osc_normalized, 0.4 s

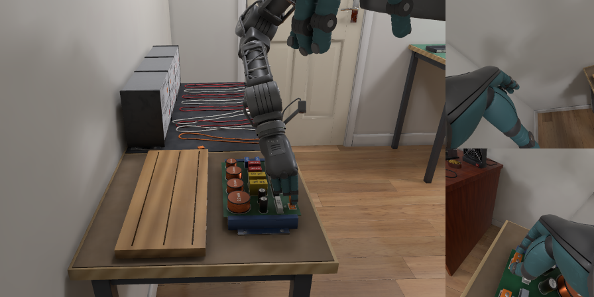R 279 -40 56, -21 11 -97, 44 90 1, 7, tips 16 31 124, 16 62 125, 7 45 63, -11 43 56. L 449 243 459, 0 0 -100, -100 0 0, 96, tips 15 12 123, 21 -106 124, 4 -106 125, -13 -107 122. Base. Camera 702 497 514, -38 -81 -45, -90 43 -1

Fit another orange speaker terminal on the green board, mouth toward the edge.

[0.001, 0.001, -0.020, 0.000, 0.000, 0.000, 1.00, 0.000, 0.000, 0.000, 0.000, 0.000, 0.000, 0.000, 0.000, 0.000, 0.000, 0.000, 0.000, 0.000, 0.000, 0.000, 0.000, 0.000, 0.000, -1.00, 0.000, 0.000, 0.000, 0.000, 0.000, 0.000, 0.000, 0.000, 0.000, 0.000, 0.000, 0.000, 0.000, 0.000, 0.000]
